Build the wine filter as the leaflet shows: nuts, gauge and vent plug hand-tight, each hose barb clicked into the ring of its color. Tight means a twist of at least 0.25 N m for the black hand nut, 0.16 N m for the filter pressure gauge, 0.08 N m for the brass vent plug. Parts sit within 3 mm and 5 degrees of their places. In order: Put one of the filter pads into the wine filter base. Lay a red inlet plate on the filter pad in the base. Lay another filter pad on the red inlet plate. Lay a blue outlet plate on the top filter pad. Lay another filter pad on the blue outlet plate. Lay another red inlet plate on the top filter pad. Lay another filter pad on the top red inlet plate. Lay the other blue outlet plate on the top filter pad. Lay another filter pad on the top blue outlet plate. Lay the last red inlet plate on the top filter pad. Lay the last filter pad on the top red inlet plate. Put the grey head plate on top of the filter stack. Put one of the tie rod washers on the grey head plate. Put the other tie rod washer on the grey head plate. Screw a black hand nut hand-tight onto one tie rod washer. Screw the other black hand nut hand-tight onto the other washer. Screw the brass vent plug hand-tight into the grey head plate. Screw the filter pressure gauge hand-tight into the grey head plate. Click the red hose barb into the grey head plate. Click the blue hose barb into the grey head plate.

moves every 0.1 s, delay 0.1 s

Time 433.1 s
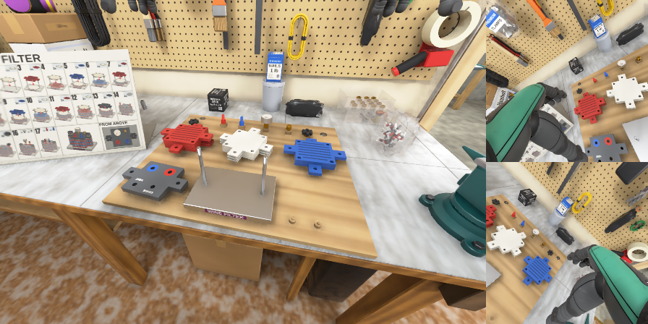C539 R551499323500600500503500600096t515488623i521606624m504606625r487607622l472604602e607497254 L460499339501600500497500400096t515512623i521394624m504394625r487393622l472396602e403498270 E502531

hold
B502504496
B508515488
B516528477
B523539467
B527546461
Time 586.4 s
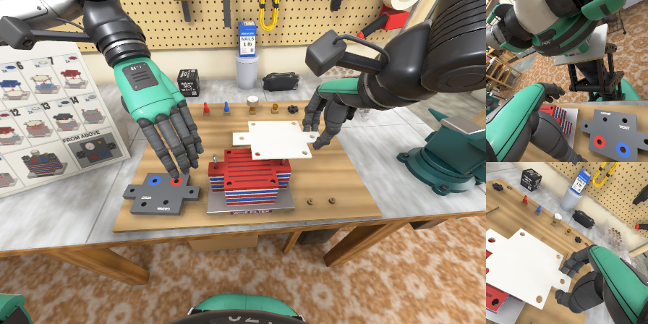C549 R532559317491600503495497600027t516526624i524568625m507569626r490543556l478542551e619514256 L465559308500600498442501582096t515519619i521388621m504387622r487387618l472390598e390523278 E503544

R473503488500500501500e484485517 L492500499500519501500
R485505493 L493500499500519500500
R494505497500500501500 L494501499500519500500e507498506
L494502499500519501500e507497506
L494502499500519501500e507497506
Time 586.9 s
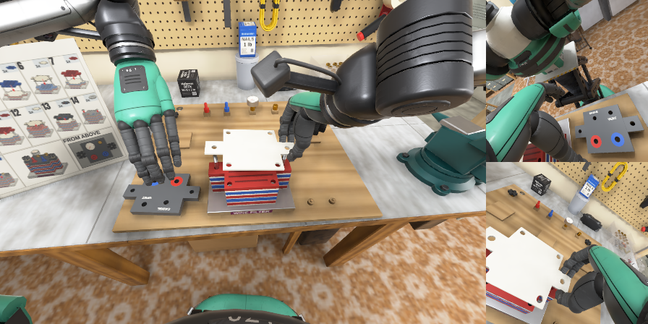C549 R522562312491599503495496600027t516526624i524568625m507569626r490543556l478542551e611508265 L461560307499600498475501597096t515519619i521388621m504387622r487387618l472390598e394523282 E503544

R500499500 L493503499500518500500
L491507499500515500500
L488514499500511501500
L488528499500506501500
L491541499
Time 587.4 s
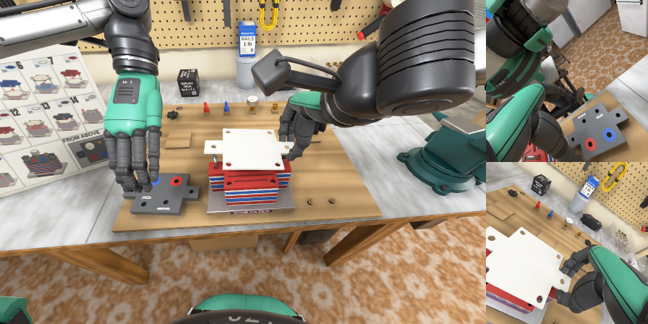C549 R522561312490599503495496600027t516526624i524568625m507569626r490543556l478542551e611508265 L456565307498600499502501600096t515519619i521388621m504387622r487387618l472390598e395524284 E503544

L495546499
Rm499495498 L498543499e499512500
L500533500
L501521500
L500511499
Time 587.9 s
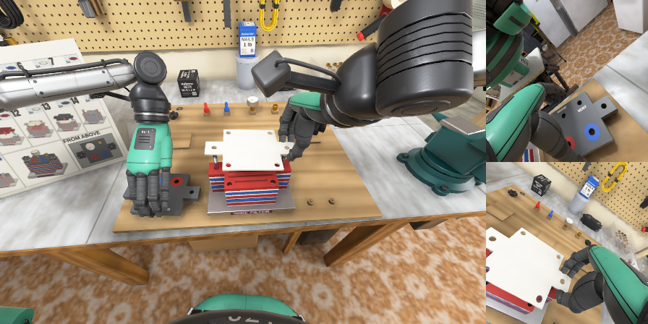C549 R522562312490599503495496600027t516526624i524568625m506568626r490543556l478542551e612508265 L454586307498600499502501600096t515519619i521388621m504387622r487387618l472390598e394531283 E503544

hold
L500500500
hold
L500500500
L500504500
L500509499500500499500
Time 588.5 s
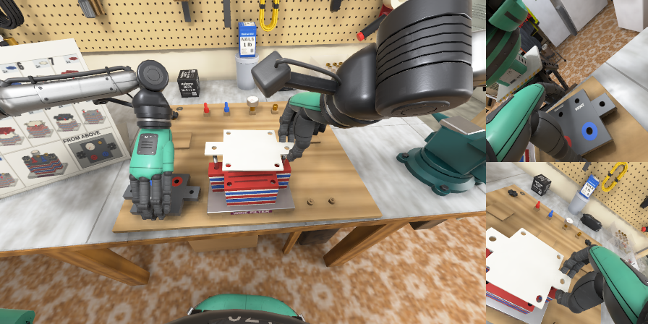C549 R522562312490599503495496600027t516526624i524568625m506568625r490543556l478542551e611508265 L454588307498600499502501600096t515519619i521388621m504387622r487387618l472390598e394533283 E503544

L500512499
L499511499
L500507500
hold
hold
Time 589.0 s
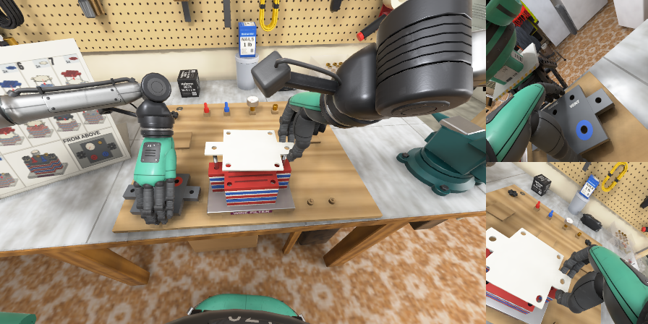C549 R522562312490599503495496600027t516526624i524568625m506568625r490543556l478542551e612508265 L454593306499600499502501600096t515519619i521388621m504387622r487387618l472390598e393535283 E503544

Lt500497502i500503502m500503502r500503502l500507505
Lt500491504i500508504m500508503r500508503l500508506
Lt500488504i500512504m500512503r500512503
Lt500498500i500502501m500499500r500506502l500502501
Lt500496501i500501500m500497499
Lt500491502i500503501m500498499
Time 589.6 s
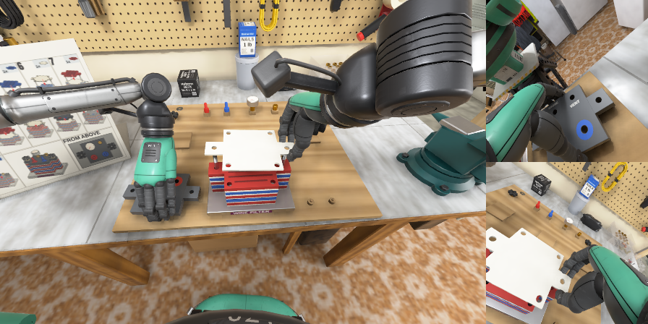C549 R522562312490599503495496600027t516526624i524568625m506568625r490543556l478542551e611508265 L454593306499600499502501600096t515514622i521394624m504395624r487396621l472399604e394535283 E503544

Lt500490503i500506502
hold
Rt500512497 Lm500501501
hold
hold
hold
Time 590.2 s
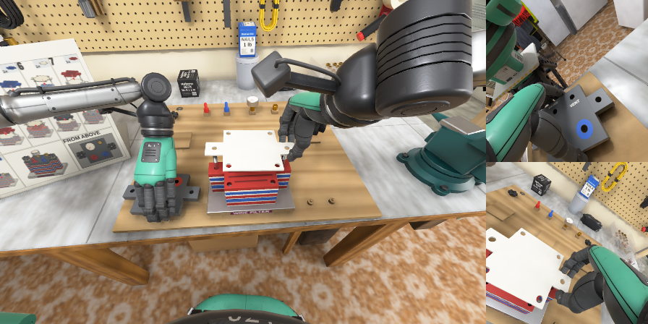C549 R522562312490599503495496600027t515526624i524568625m506568626r490543556l478542551e611508265 L454593306499600499502501600096t515512623i521393624m504393624r487395622l472400605e394535283 E503544

R499500500500499497500 L500497500
R498501500500499495500 L500492500
L499486500
L499483500500499500500
L499483501500493500500
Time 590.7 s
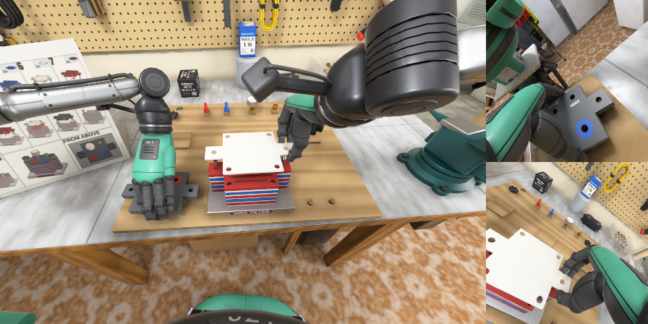C549 R521562312495600503494496600027t515526624i524568625m506569626r490543556l478542551e610507266 L454590306499600499502501600096t515512623i521393623m504394624r487395622l472400604e393534283 E503544

L498487503500487500500
R500500500 L497491504500483500500e493494492
L496493504500481500500
L496493504500481500500
L496493504500481500500
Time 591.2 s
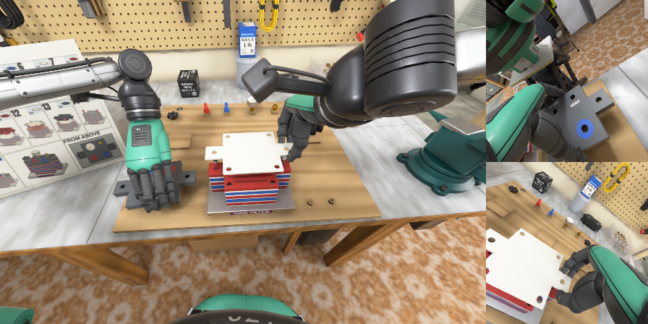C548 R521562313495600503494496600027t515526624i524568625m506569626r490543556l478542551e610507266 L453584308499600499479501598096t515512623i521393623m504394624r487395622l472399604e390532279 E503544

L497493504500481500500
L497493504500481500500
L496493503500481500500
L496493504500481500500
L496493504501481499500
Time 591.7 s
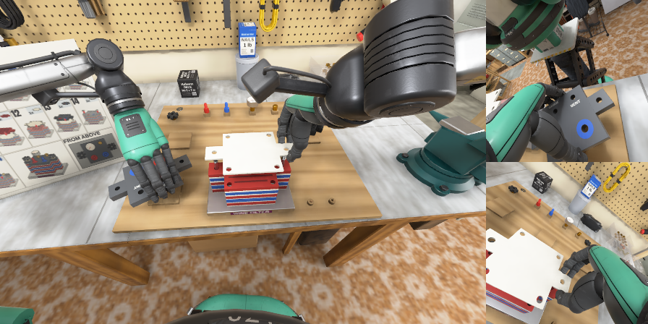C548 R521562313495600503494496600027t515526624i524568625m506569626r490543556l478542551e610507266 L451581310499600498446501584096t515512623i521393623m504394624r487395622l472399604e385532273 E503544

L496493504501481499500i499507503r501502501
L496493504500481500500
L497494504500481500500t500491502i499513503m500506501l500499500
L497495504500481500500t500489503i500507501m500507501r499500500l500502501
L496495504500481500500t500491502i501504500m500507501r499499500l500502501
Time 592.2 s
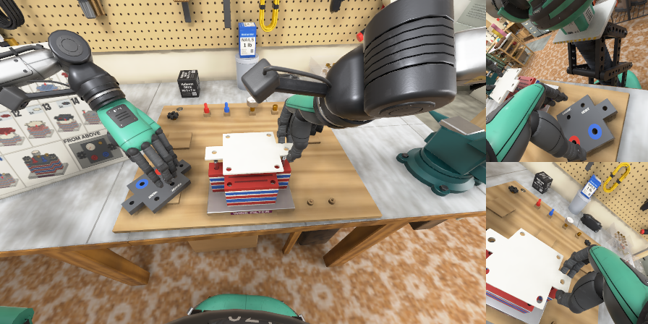C548 R521562313495600503494496600027t515526624i524568625m506569626r490543556l478542551e610507267 L449578313500600498420501559091t515504624i520403627m504395625r488396622l472399604e381532266 E503544

L496494504500481500500t500504499i501493497m500502500r500503499l500499500
Rt502512497 L497495503500486500500t500504499i501488497r500504499l500501500
L499498501500493500500t500498500i500491498m500501500l500501500
Lt500504499i500491498m499500500
L500500500t500504499i500496499m500501500
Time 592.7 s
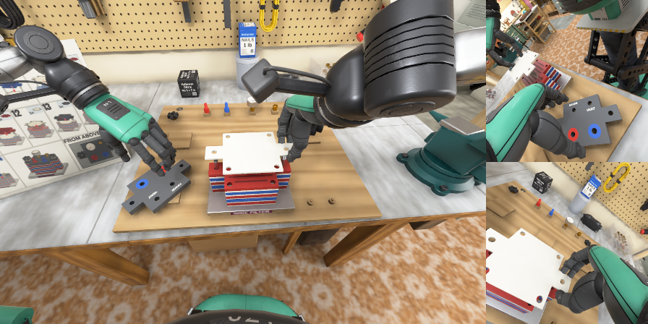C548 R521562313495600503494496600027t515526624i524568625m506568625r490543556l478542551e610507267 L447576315500600498406501535085t515501625i521403627m504401625r487400621l473403606e378533260 E503544

Lt500499500m500501500
R500500500499501500500 Lt500502500i500500499m500499500
R500500500499502499500 Lm500499500
hold
hold
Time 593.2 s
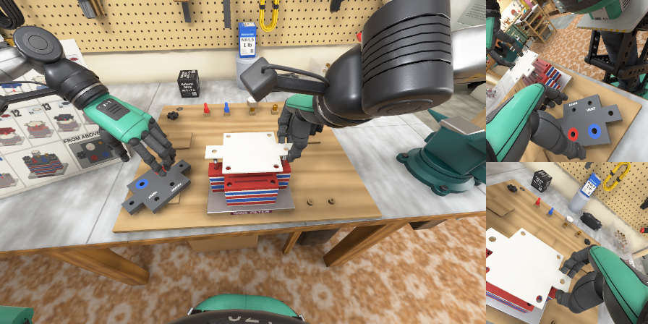C548 R521562313495600502495497600027t516526624i524568625m506568625r490543556l478542551e609506267 L447576315500600498406501535089t515505625i521401626m504401625r487400621l473404606e378533260 E503544

Li500497499
hold
R500500500500499500500
R500503500
R500505500500499501500
R500506500
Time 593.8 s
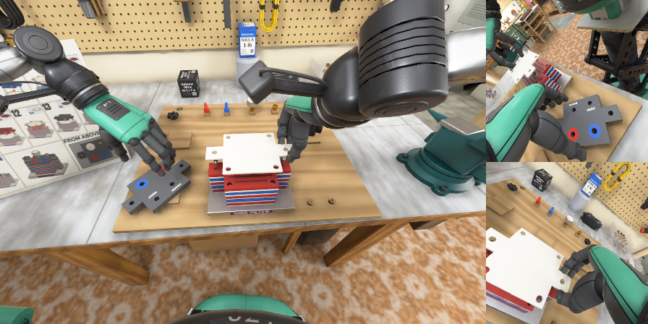C548 R522563313496600502495497600027t516526624i524568625m506568625r490543556l478542551e609507267 L447576315500600498406501535089t515506625i521403627m504401625r487400621l473404606e378533260 E503544

R500505500
R500503500
hold
hold
R500504499
R501509499
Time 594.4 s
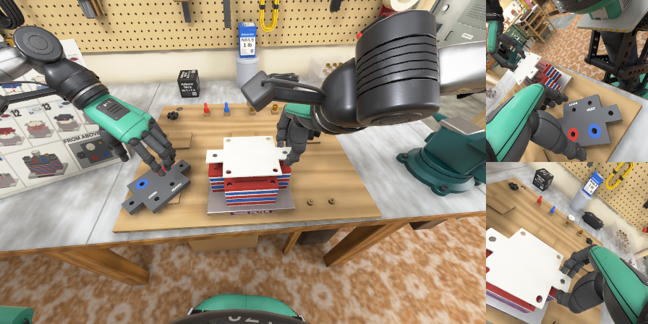C548 R521565313495600502494497600027t516526624i524568625m506568625r490543556l478542551e609508267 L447576315500600498406501535089t515506625i521403627m504401625r487400621l473404606e378533260 E503544

R501511499
R500511500
R500511500
R500510500
R500506499
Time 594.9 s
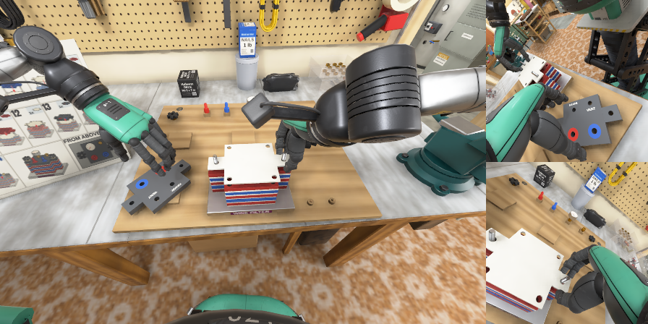C548 R522571313495600502494497600027t516526624i524568625m506568625r490543556l478542551e609510269 L447576315500600498406501535089t515506625i521403627m504401625r487400621l473403606e378533260 E503544

Rt500509498i499494499m500496499
Rt500503499i500498499m500499499
Rt500499500i500501500m500501500
Rt500499500
Rt500499500i500502500m500502500
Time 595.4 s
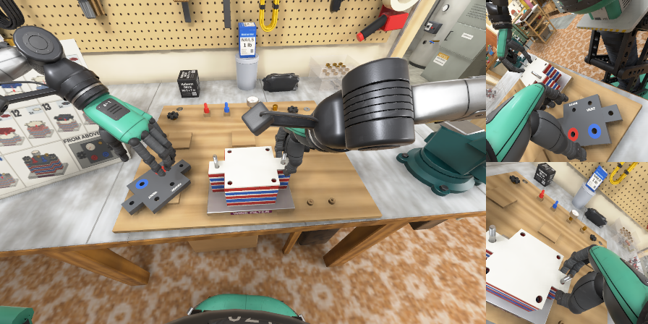C548 R522572313495600502494497600030t516524624i524569625m506569625r490543556l478542551e609511269 L447576315500600498406501535089t515506625i521403627m504401625r487400621l473403606e378533260 E503544

Rt500498500i500503500m500503500
Rt500494500i500506500m500506500r500499501l500499501
Rt500493500i500506500m500507500r500500503l500499504
Rm500505500r500499504l500499503
Ri500502500m500502500r500497504l501499505
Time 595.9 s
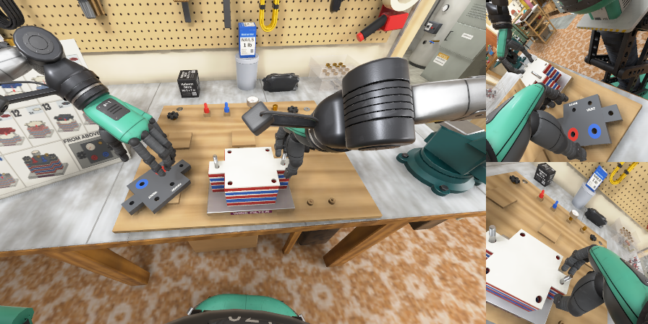C548 R522572313495600502494497600043t515518624i524576625m506577625r490542558l478540554e609511269 L447576315500600498406501535089t515506625i521403627m504401625r487400621l473403606e378533260 E503544

R500500500r500498504l501499504
Rr500498504l501499504
Rr500500502
Rr500500502
Rl500500501
Rr500500502
hold
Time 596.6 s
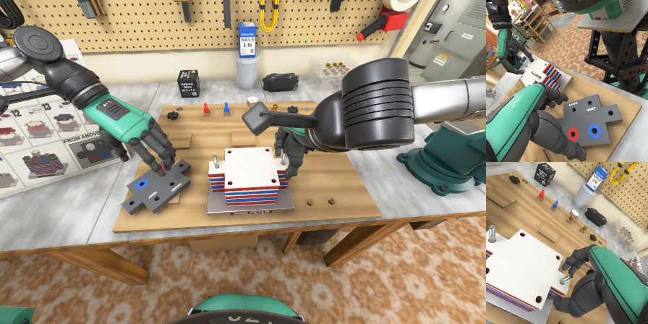C548 R522572313495600502494497600046t515516624i524577625m506577625r490540565l478539560e609511269 L447576315500600498406501535089t515506625i521402627m504401625r487400621l473403606e378533260 E503544

R500498500 L501498500t500505499i500494498m500495500r500495500l499494497
R500492500 L501493500t500510496i500488495m500489498r500490498l499488493
R501484501 L501489499500501500500t500513494i500485493m500487496r500487496l500491494
R503475506 L502499497500508500500t500508496i501487494
R506469514 L504514495500515500500i501492496r500496498l500496497
R512475528e502495493 L506524495500517500500
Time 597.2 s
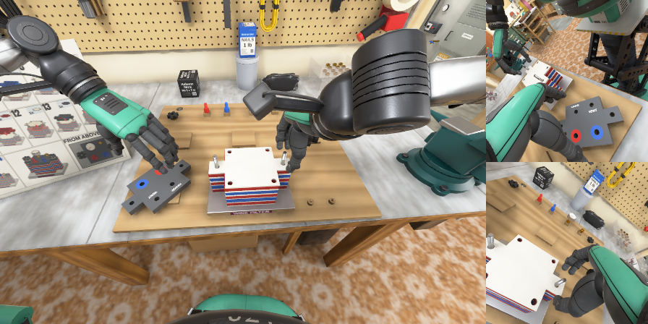C548 R522566314495600503494497600046t515516624i524577625m506577625r490540566l478539560e610509268 L448574314500600498408501540096t515518620i521392623m504388622r487387618l472393600e378532261 E503544

R517486540500500499500 L506526496500517500500
R520496546 L504523497500512500500i500496497
R521502548 L502518498500507500500i500496497
R521505547501500499500 L501510499i500496497
R521505547e495504509
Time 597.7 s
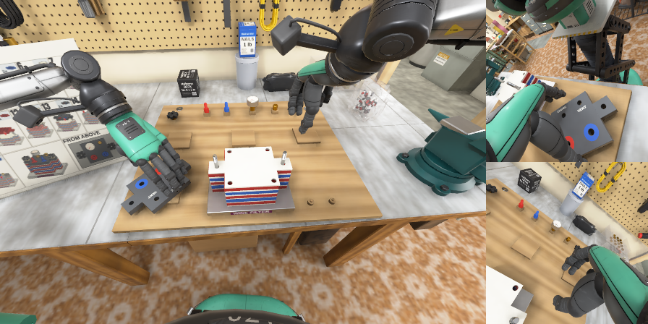C549 R531559334496600502494498600046t515516624i524577625m506577625r490540566l478539560e611510267 L450586312500600498421501561096t515519619i521391623m504386621r487386618l472389598e381535266 E503544

R521505547501500499500 Li500496497
R521505547501500499500 Li500496497
R521506548 Li500496497
R521505548501500499500 Li500496497
R520505548 Li500496497
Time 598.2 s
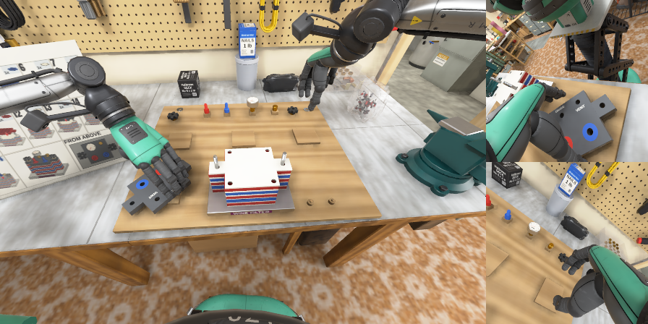C548 R542562360497600502494498600046t515516624i524577625m506577625r490540566l478539560e607513274 L450587312500600498421501561096t515519619i521391623m504386621r487386618l472389598e381535267 E503544

R520505548501500499500
R521505548
R520505547501501499500
R518504543
R515503538502500499500
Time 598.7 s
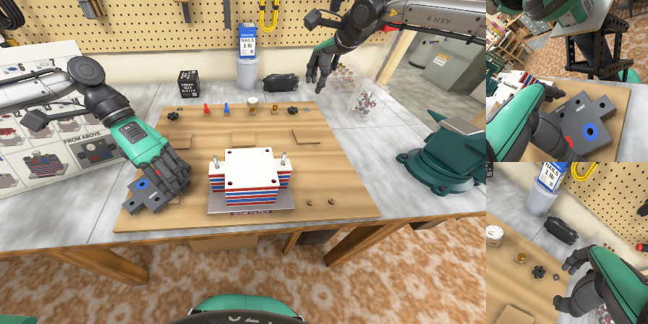C548 R553565385499600501494499600046t515516624i524577625m506577625r490540566l478539560e596518284 L450587312500600498421501561096t515519619i520391623m504386621r487386618l472389598e381535267 E503544

R512503528 L500500499
R508502519501500499500
R504501510
hold
hold
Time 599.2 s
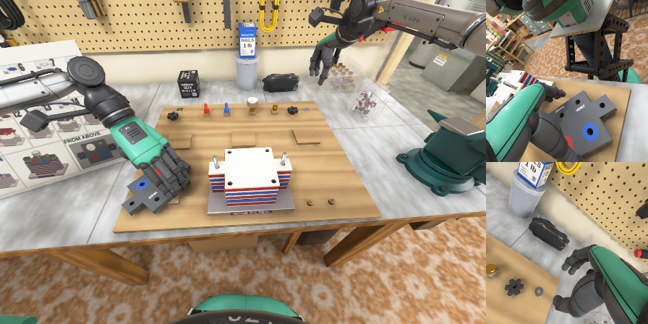C548 R559566399499600502494498600046t515516624i524577625m506577625r490540566l478539560e584523292 L450587312500600498421501561096t515519619i520391623m504386621r487386618l472389598e381535267 E503544

hold
hold
hold
Rt500499500i500502500m500499500
Rt499493501i498509501m499489495
Rt499483501i495519501m499474480
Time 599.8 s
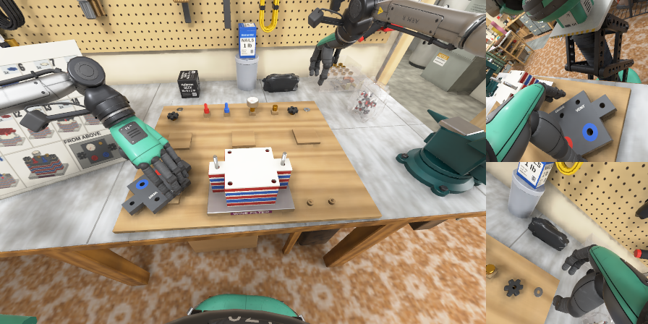C548 R559566399500600502494497600047t515516624i524578625m506577625r490540566l478539560e585523292 L450587312500600498421501561096t515519619i520391623m504386621r487386618l472389598e381535267 E503544

Rt500476499i494523499m500469460
Rt501479498i494518497m501481462
Rm501494473
Rt500495499
Rm500499494
